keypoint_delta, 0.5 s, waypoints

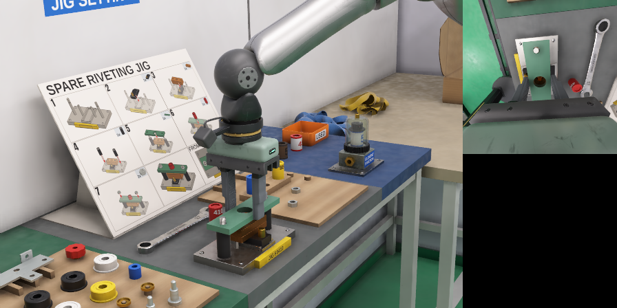R 4 421 1028, 0 100 1, -82 0 57, 44. Camera 495, -1 30 95, 100 4 0

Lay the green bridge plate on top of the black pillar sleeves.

R500501501510500491490500505
